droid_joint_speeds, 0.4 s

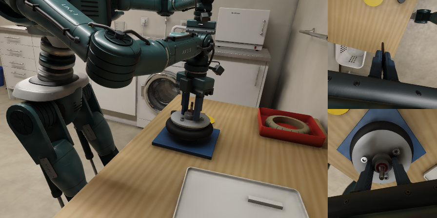R joints 64 24 -76 94 67 -94 15, 450 -72 92, -1 -1 -100, 78 -63 0, 39. L joints 86 54 -80 108 -89 97 138, 440 237 235, 0 -1 -100, -99 10 0, 5. Torso joints 438. Base. Camera 477 -728 371, -15 91 -38, 98 19 6

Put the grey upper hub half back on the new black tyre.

[-0.01, 0.00, -0.01, -0.02, -0.01, 0.02, -0.01, 0.74, 0.00, 0.00, 0.00, 0.00, 0.00, 0.00, 0.00, 1.00, 0.000, 0.000, 0.000, 0.000]
